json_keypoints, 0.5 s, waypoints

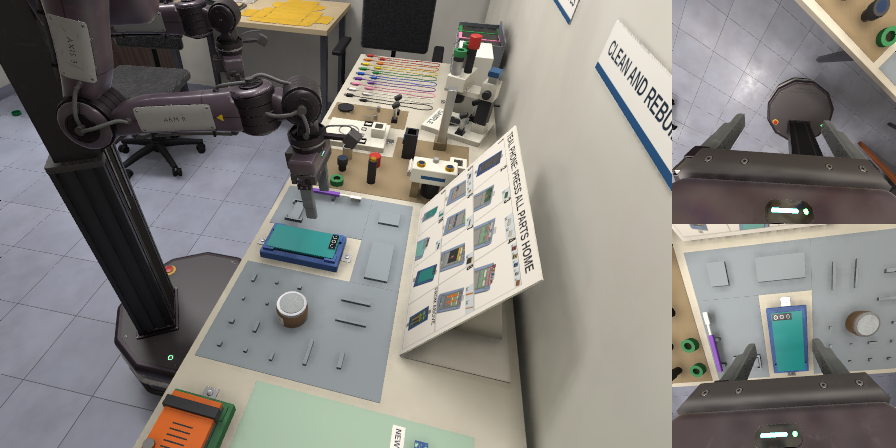R 366 -331 149, 11 -6 -99, -53 -85 -1, 79. L 268 149 163, 0 0 -100, 0 -100 0, 110. Base. Camera 200 -932 652, 24 70 -68, 95 -30 2
{"right": {"points": [352.6, -323.5, 268.4, 392.3, -288.8, 149.7, 339.5, -373.1, 149.1]}, "left": {"points": [268.6, 149.2, 283.1, 268.3, 84.2, 163.1, 268.3, 214.2, 163.1]}, "base": [0.0, 0.0, 0.000]}

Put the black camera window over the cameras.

{"right": {"points": [295.1, -294.6, 291.1, 347.1, -250.4, 172.9, 278.3, -360.7, 172.8]}, "left": {"points": [268.5, 149.1, 283.1, 268.2, 84.2, 163.1, 268.2, 214.2, 163.1]}, "base": [0.0, 0.1, 0.000]}
